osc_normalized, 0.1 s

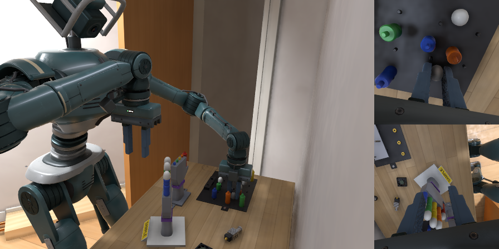R 360 -179 301, 0 0 -100, -100 -1 0, 35. L 537 170 22, 0 0 -100, 100 5 0, 17. Base. Camera 721 -747 596, -36 88 -32, 92 38 3

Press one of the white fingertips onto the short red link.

[0.000, 0.000, 0.000, 0.000, 0.000, 0.000, 0.36, -0.043, -0.005, 0.085, 0.000, 0.000, 0.000, 1.00, 0.000, 0.000, 0.000]
